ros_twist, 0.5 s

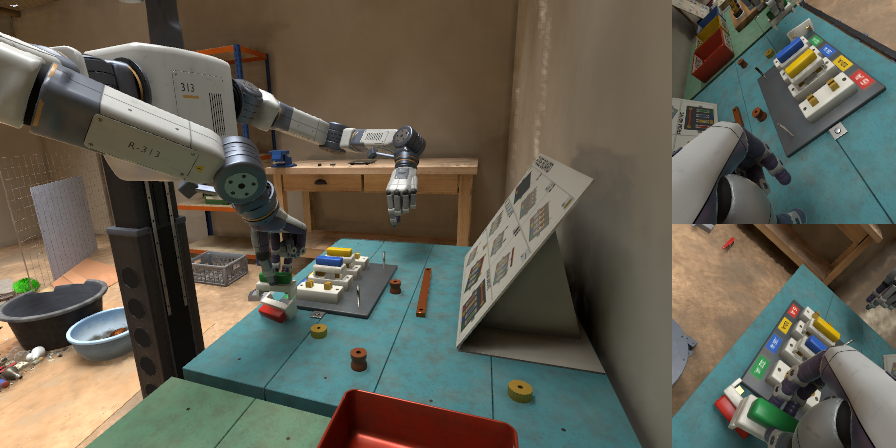R 395 -174 896, 0 0 -100, -8 100 0, 12, tips 15 32 124, 24 59 126, 6 60 125, -9 40 60, -21 40 54. L 509 243 899, 0 0 -100, -3 100 0, 13, tips 15 -27 125, 15 -67 125, 6 -43 74, -10 -40 66, -21 -39 60. Base. Camera 734 -684 1138, -38 89 -25, 92 38 -5

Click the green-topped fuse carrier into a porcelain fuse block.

right_twist: {linear: {x: 0.060, y: 0.162, z: -0.005}, angular: {x: 0.01, y: 0.00, z: -0.08}}
right_gripper: {position: 0.000}
right_thumb: {thumb_x: 0.000, thumb_y: 0.000, thumb_z: 0.000}
right_index: {index_x: 0.000, index_y: 0.000, index_z: 0.000}
right_middle: {middle_x: 0.001, middle_y: 0.000, middle_z: 0.002}
right_ring: {ring_x: -0.002, ring_y: 0.003, ring_z: -0.006}
right_little: {little_x: 0.000, little_y: 0.002, little_z: -0.004}
left_twist: {linear: {x: 0.000, y: 0.000, z: 0.000}, angular: {x: 0.00, y: 0.00, z: 0.00}}
left_gripper: {position: 0.013}
left_thumb: {thumb_x: 0.000, thumb_y: 0.000, thumb_z: 0.000}
left_index: {index_x: 0.000, index_y: 0.000, index_z: 0.000}
left_middle: {middle_x: 0.000, middle_y: 0.000, middle_z: 0.000}
left_ring: {ring_x: 0.000, ring_y: 0.000, ring_z: 0.000}
left_little: {little_x: 0.000, little_y: 0.000, little_z: 0.000}
cmd_vel: {linear: {x: 0.000, y: 0.000}, angular: {z: 0.000}}
